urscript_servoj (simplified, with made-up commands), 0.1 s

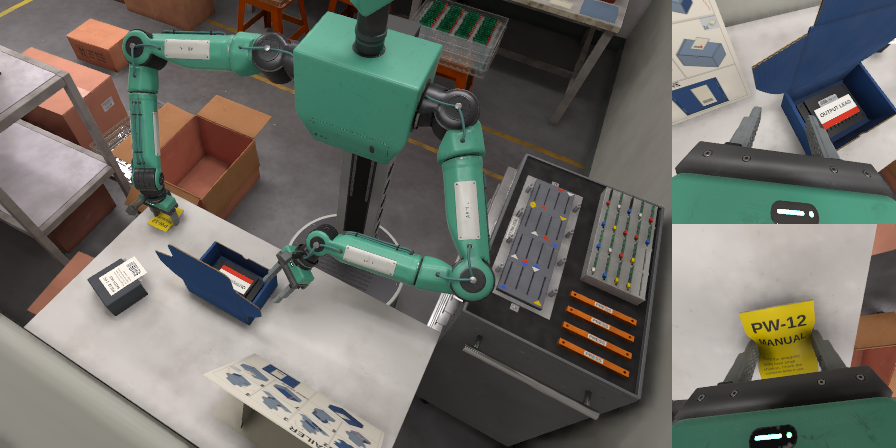R joints 54 80 -101 98 73 -46 27, 389 -546 12, -1 -1 -100, -1 -100 1, 69. L joints 61 29 -93 115 21 -59 61, 534 -37 179, 55 -44 -71, -63 -78 -1, 59. Torso joints 760. Base. Camera 955 277 1249, -53 -19 -82, -41 91 5
right: servoj([0.9504, 1.3879, -1.7616, 1.7106, 1.2722, -0.8109, 0.4636])
right: rq_move(95)
left: servoj([1.0609, 0.4977, -1.6173, 2.0033, 0.3627, -1.0381, 1.0656])
left: rq_move(117)
set_torso([0.760])
set_base([0.000, 0.000, 0.0000])

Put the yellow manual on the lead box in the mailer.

right: servoj([0.9731, 1.4283, -1.7398, 1.7603, 1.2769, -0.8557, 0.4602])
right: rq_move(97)
left: servoj([1.0604, 0.4985, -1.6174, 2.0050, 0.3612, -1.0387, 1.0663])
